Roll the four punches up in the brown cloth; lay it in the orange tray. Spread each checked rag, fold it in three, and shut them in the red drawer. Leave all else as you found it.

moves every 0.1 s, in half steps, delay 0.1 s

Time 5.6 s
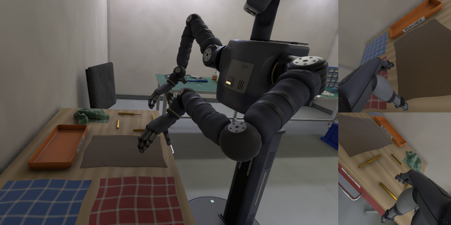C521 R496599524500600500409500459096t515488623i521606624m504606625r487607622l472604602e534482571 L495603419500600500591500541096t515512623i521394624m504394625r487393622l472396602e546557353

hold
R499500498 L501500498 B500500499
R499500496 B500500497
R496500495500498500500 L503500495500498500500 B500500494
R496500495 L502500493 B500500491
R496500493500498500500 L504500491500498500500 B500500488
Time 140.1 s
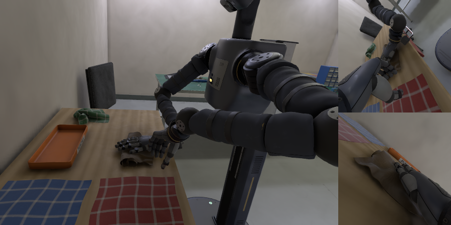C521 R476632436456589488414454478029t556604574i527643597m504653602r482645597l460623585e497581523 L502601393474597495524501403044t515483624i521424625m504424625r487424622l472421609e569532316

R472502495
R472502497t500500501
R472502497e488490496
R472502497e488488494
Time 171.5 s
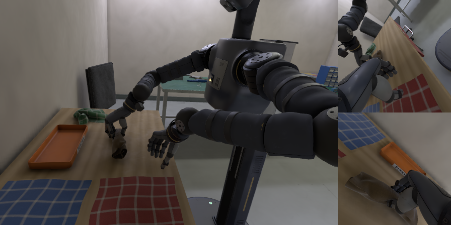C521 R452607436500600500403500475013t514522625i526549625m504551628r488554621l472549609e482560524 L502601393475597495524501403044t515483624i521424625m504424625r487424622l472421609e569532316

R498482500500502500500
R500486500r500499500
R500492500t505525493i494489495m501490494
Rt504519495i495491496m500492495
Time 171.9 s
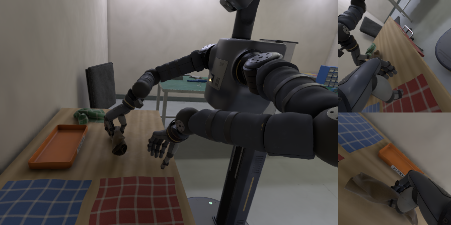C521 R451605436500600500403500476010t512524624i525548625m504551628r488554621l472549609e481559524 L502601393475597495524501403044t515483624i521424625m504424625r487424622l472421609e569532316

Rt504516497i497491497m500492496
Rt503517496i500489496
Rt502518495m501492496
Rt502520495
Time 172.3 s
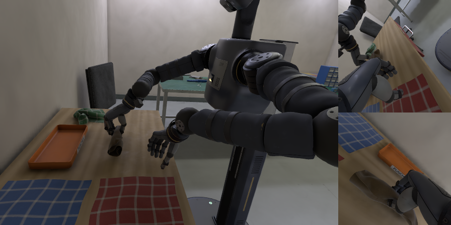C521 R451604436500600500403500476010t514524625i523549625m503549627r488553621l472549609e481558523 L502601393475597495524501403044t515483624i521424625m504424625r487424622l472421609e569532316

Rt503521494i497489495
Rt503522494i496488495r500499500
Rt503523494m501492496
Rt503524493i496486494m501492495
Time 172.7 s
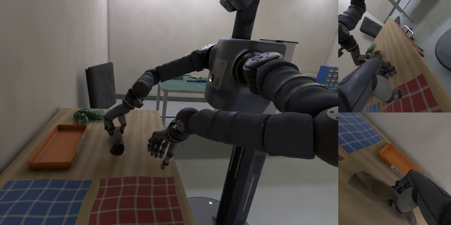C521 R451604436500600500403500476010t513525624i523549625m503549627r488553621l472549609e481558523 L502601393475597495524501403044t515483624i521424625m504424625r487424622l472421609e569532316

Rt504525493m502491495r500499500
Rt504526492i500484493
Rr500499499
Rr500499499
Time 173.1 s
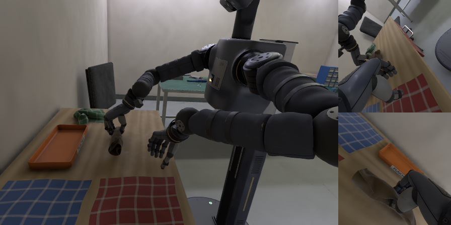C521 R451604436500600500403500476008t514525624i518550625m505547626r488552621l472549609e481558523 L502601393475597495524501403044t515483624i521424625m504424625r487424622l472421609e569532316

hold
Ri497486494m499493496
hold
hold
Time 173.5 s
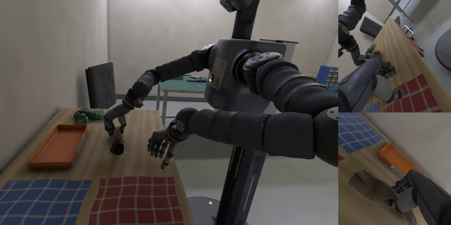C521 R451604436500600500403500476008t514525624i522549625m505547626r488552621l472549609e481558523 L502601393475597495524501403044t515483624i521424625m504424625r487424622l472421609e569532316

hold
hold
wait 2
R500482500504500500500
R498470500506500500500
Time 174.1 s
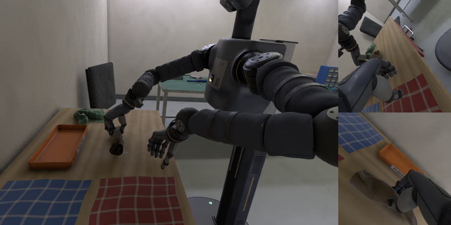C521 R451604436500600500403500476008t514525624i522549625m503547626r488551620l472549609e481558523 L502601393475597495524501403044t515483624i521424625m504424625r487424622l472421609e569532316

R494466498506502502500
R492470498506502502500
R488472498
R484476498504500500500
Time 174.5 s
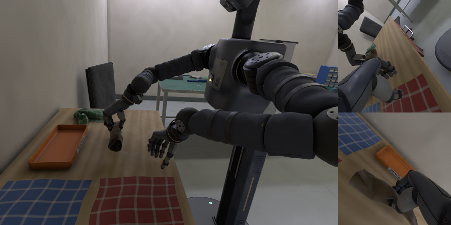C521 R450599436499600504403500477008t514525624i522549625m503547626r488551620l472549609e479555521 L502601393475597495524501403044t515483624i521424625m504424625r487424622l472421609e569532316

R484480498504502500500
R480482498504502500500
R474486497
R468488497504502502500
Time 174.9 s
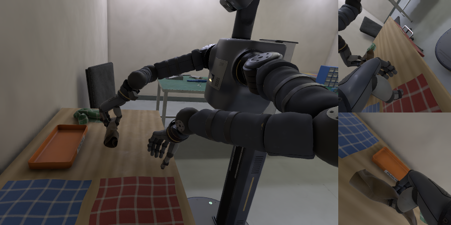C521 R447595436499600507403500478008t514526624i522549625m503547626r488551620l472549609e478553519 L502601393475597495524501403044t515483624i521424625m504424625r487424622l472421609e569532316

R462488497
R456488495e492482488
R452490495502500500500e492480486
R450490497e492482484
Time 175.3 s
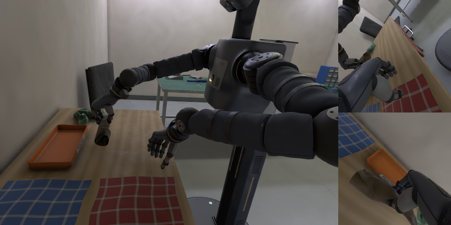C521 R439593435498600509402500479008t514526624i522549625m503547626r488551620l472549609e476550516 L502601393475597495524501403044t515483624i521424625m504424625r487424622l472421609e569532316

R450492497
R452494495500502502500
R454494495
R454494495
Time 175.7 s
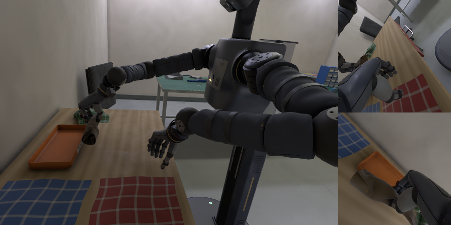C521 R428592434498599510402500479008t514526624i522549625m503547626r488551620l472549609e475547512 L502601393475597495524501403044t515483624i521424625m504424625r487424622l472421609e569532316

R452496495
R452500495
R452500495
R452500495
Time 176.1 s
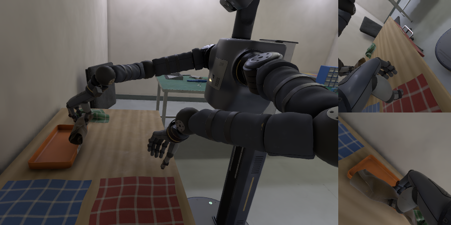C521 R416592433498599510402500479008t514526624i522549625m503547626r488551620l472549609e475546507 L502601393475597495524501403044t515483624i521424625m504424625r487424622l472421609e569532316

R454500493
R456502495
R462502495
R470504497
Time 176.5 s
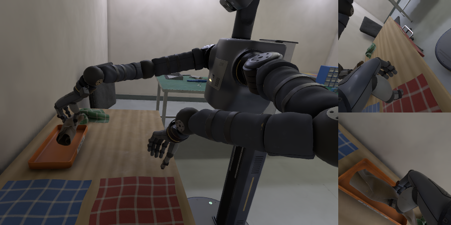C521 R407593431498599510402500479008t514526624i522549625m503547626r488551620l472549609e475545500 L502601393475597495524501403044t515483624i521424625m504424625r487424622l472421609e569532316

R476506497
R480508500
R484512498
R486518498
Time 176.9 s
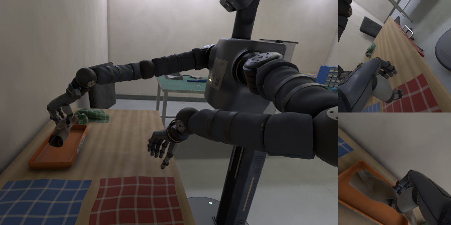C521 R399596431498599510402500479008t513526624i522550625m503547626r488551620l472549609e475544494 L502601393475597495524501403044t515483624i521424625m504424625r487424622l472421609e569532316

R490522498
R492522500
R496512500
R500500500
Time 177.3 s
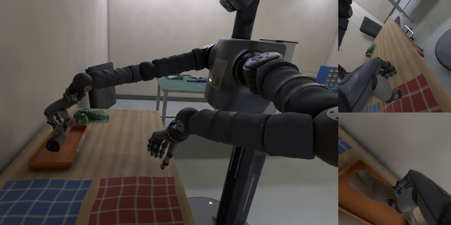C521 R397601430498599510402500479008t513526624i522550625m503547626r488551620l472549609e477545490 L502601393475597495524501403044t515483624i521424625m504424625r487424622l472421609e569532316

hold
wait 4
R502494500
hold
hold
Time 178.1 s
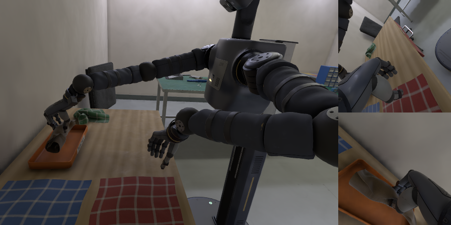C521 R397601430497599510402500479008t513526624i522550625m503547626r488551620l472549609e477546490 L502601393475597495524501403044t515483624i521424625m504424625r487424622l472421609e569532316

hold
R498506502
R494516502
R496520500e502496486
R496516500e502494490
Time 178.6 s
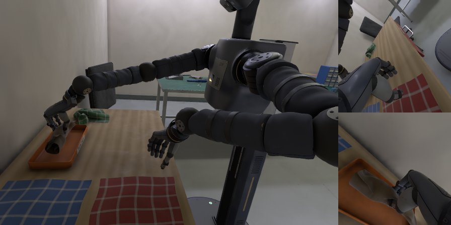C521 R396603431497599510402500479008t513526624i522550625m503547626r488551620l472549609e477546489 L502601393475597495524501403044t515483624i521424625m504424625r487424622l472421609e569532316

R498514500498500500500e500498492
R500514500e502500494
R500512500498500498500e504502494
R502510502498500498500e502506500
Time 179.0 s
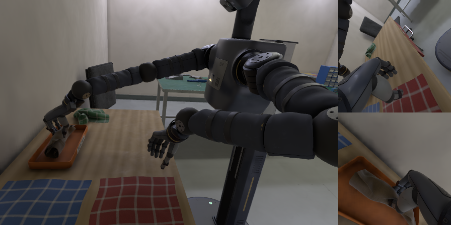C521 R395608430498600509402500479008t513526624i522550625m503547626r488551620l472549609e478546487 L502601393475597495524501403044t515483624i521424625m504424625r487424622l472421609e569532316

R504510502496500500500e498510506
R504512502496500500500e500508508
R506512502496500498500e502504510
R508512504496500498500
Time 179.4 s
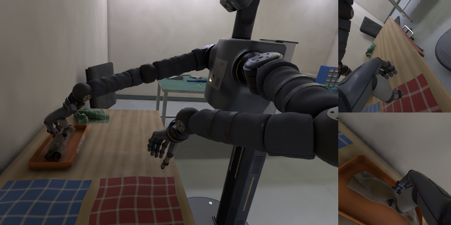C521 R395610430498600507402500479008t514525624i522550625m504547625r488551620l472549609e478547487 L502601393474597495524501403044t515483624i521424625m504424625r487424622l472421609e569532316

R510510504496500498500t503523493i498486494m501494497
R512510502496500498500t502518496i498489496m501495498r500501501
R508510502t502512498i498492497m501496499r500502501
Rt502510499i497494498m501497499
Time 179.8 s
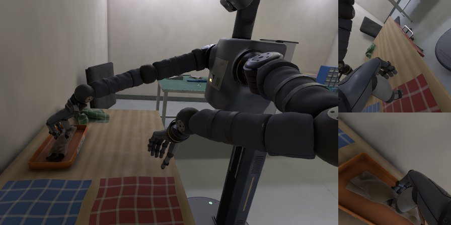C521 R397612431499600505402500479008t514525624i524549625m503548625r488551620l472549609e478548490 L502601393474597495524501403044t515483624i521424625m504424625r487424622l472421609e569532316

Rt502511498i498493497
Rt502513497i498492497m500496498
Rt502515497i499492497m500495498
Rt502516497i499492497
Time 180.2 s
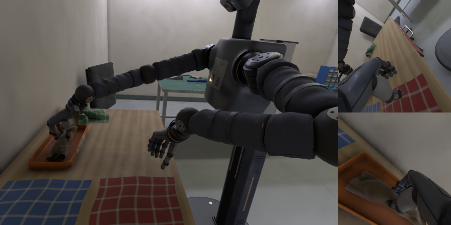C521 R397612431499600504402500479010t514523625i521549625m504548626r488553621l472549609e478549491 L502601393474597495524501403044t515483624i521424625m504424625r487424622l472421609e569532316

R502508502498500500500i499493497m501497498r500501500l500501500
Rt502507498i500505501m500508500r499510501l497509502
Rt501494499i501523502m500528502r500518501l497525502
Rt501487499i500533500m500530501r500528500l500533500
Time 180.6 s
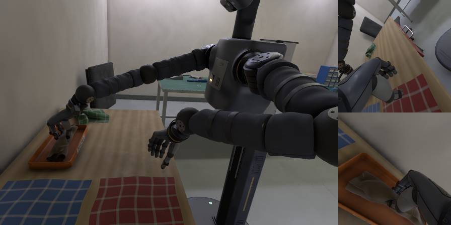C521 R397612431499600503402500479011t514524625i521550625m504550626r488555621l472551610e477549491 L502601393474597495524501403044t515483624i521424625m504424625r487424622l472421609e569532316

Rt500485500i500529498m501527499
Rt500491500i500516498m501512498
Ri500505499l501505499
hold
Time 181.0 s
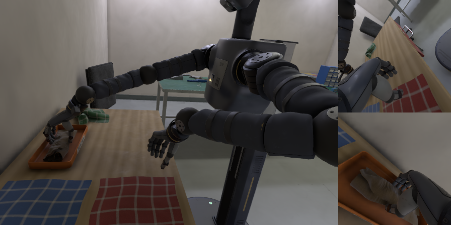C521 R398613431499600503402500479056t515511624i521582625m504582626r488582622l472583610e478549491 L502601393475597495524501403044t515483624i521424625m504424625r487424622l472421609e569532316

hold
hold
hold
hold
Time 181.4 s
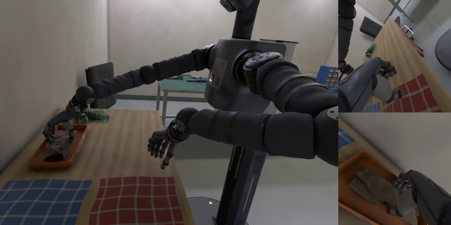C521 R398613431499600503402500479057t515510624i521583625m504582626r488583621l472585609e478549491 L502601393474597495524501403044t515483624i521424625m504424625r487424622l472421609e569532316

R502500500
hold
hold
hold
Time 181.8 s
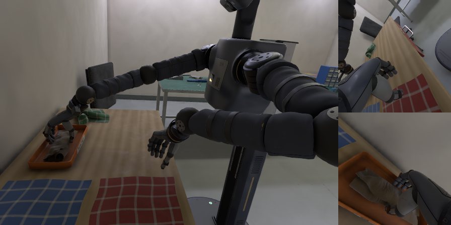C521 R398613431499600503402500479057t515510624i521583625m504582626r488583621l472585609e478549492 L502601393474597495524501403044t515483624i521424625m504424625r487424622l472421609e569532316

hold
R502500500
hold
hold
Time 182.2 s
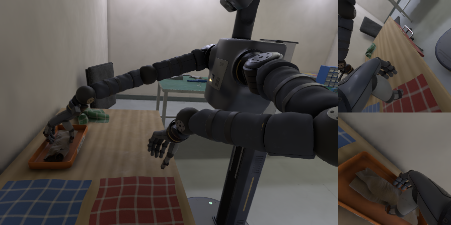C521 R398613431499600503402500479057t515510624i521583625m504582626r488583621l472585609e478549492 L502601393474597495524501403044t515483624i521424625m504424625r487424622l472421609e569532316

hold
R502500502
hold
hold
